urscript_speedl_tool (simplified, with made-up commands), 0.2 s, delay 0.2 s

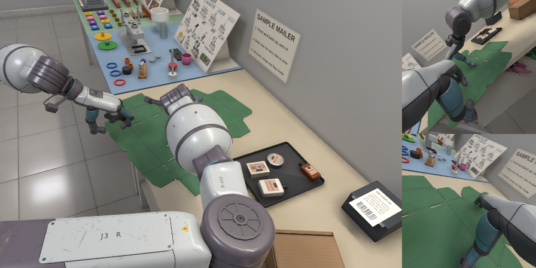R -27 687 784, -7 99 10, 38 -7 92, 119, tips 21 -45 130, 30 160 130, 6 160 132. L -250 631 688, 11 99 4, -96 11 -27, 26, tips 24 -26 134, 25 -90 135, 8 -54 93. Base. Camera 690, 4 68 74, 100 -6 0

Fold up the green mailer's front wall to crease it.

right: speedl(in_tool([-0.001, 0.001, 0.014, 0.06, -0.02, 0.00]), a=5)
right: rq_move(0)
right: set_thumb([0.000, 0.000, 0.000])
right: set_index([0.000, 0.000, 0.000])
right: set_middle([0.000, 0.000, 0.000])
left: speedl(in_tool([0.000, 0.000, 0.000, 0.00, 0.00, 0.00]), a=5)
left: rq_move(199)
left: set_thumb([0.000, 0.000, 0.000])
left: set_index([0.000, 0.000, 0.000])
left: set_middle([0.000, 0.000, 0.000])
set_base([0.000, 0.000, 0.00])
